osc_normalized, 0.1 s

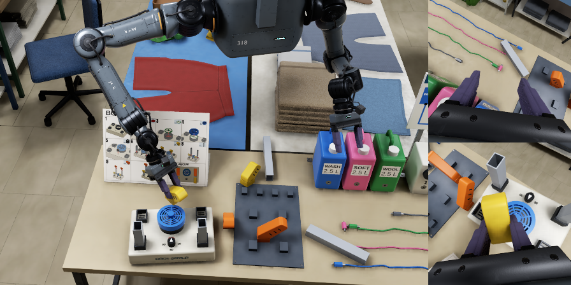R 381 -373 1047, 49 33 -81, 55 -84 0, 37. L 391 251 1156, 62 5 -79, 8 -100 0, 70. Base. Camera 1525 -464 2383, -71 14 -69, 20 98 0

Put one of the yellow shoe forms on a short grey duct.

[0.060, -0.052, 0.035, -0.008, -0.016, -0.122, 0.98, 0.000, 0.000, 0.000, 0.000, 0.000, 0.000, -0.50, 0.000, 0.000, 0.000]
